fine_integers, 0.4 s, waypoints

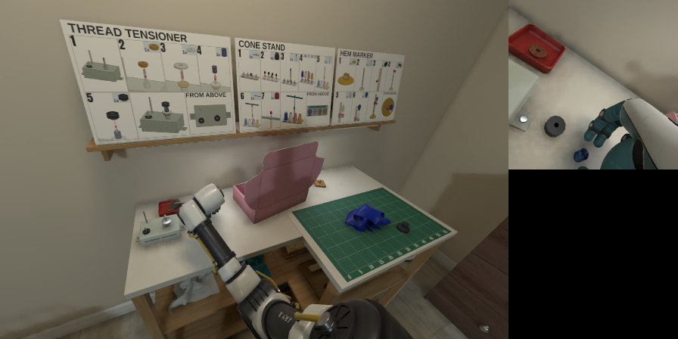R 564 -375 28, 0 0 -100, 83 -56 0, 31, tips 15 24 124, 24 69 125, 6 70 125, -10 40 66, -21 39 59. Base. Head -48 28. Camera 98 -72 599, 54 -66 -52, -74 -66 7
56366,-37536,2798,27715,14715,-29,3065,1485,2411,12417,2365,6943,12540,598,7010,12535,-995,4027,6605,-2099,3888,5931,0,0,0,-8444,4870

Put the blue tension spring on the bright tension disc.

56374,-37531,1705,27714,14718,-3,2962,1493,2472,12471,2364,6989,12539,598,6883,12534,-992,4105,6601,-2041,3885,5951,7,-13,3,-8416,4865
